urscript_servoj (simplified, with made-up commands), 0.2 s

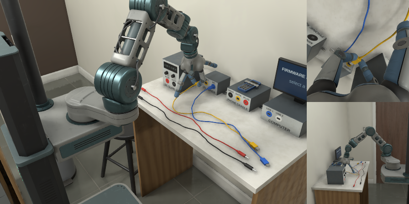R joints 66 -85 34 98 4 32 -75, 592 -15 72, 28 3 -96, -2 100 3, 9, tips 0 -14 156, 123 0 138, 0 15 158, -125 0 137. Torso joints 581. Base. Camera -217 -859 701, 47 71 -53, 81 -58 -5
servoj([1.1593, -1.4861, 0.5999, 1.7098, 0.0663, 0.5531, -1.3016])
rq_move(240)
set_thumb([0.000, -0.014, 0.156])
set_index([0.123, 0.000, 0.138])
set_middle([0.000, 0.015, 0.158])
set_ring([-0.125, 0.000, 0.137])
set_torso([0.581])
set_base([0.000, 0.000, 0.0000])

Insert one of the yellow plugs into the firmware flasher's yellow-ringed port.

servoj([1.1614, -1.4317, 0.6538, 1.6737, -0.0328, 0.5231, -1.3115])
rq_move(255)
set_thumb([0.000, 0.018, 0.133])
set_index([0.126, 0.000, 0.135])
set_middle([0.000, -0.037, 0.107])
set_base([0.000, 0.000, -0.0001])
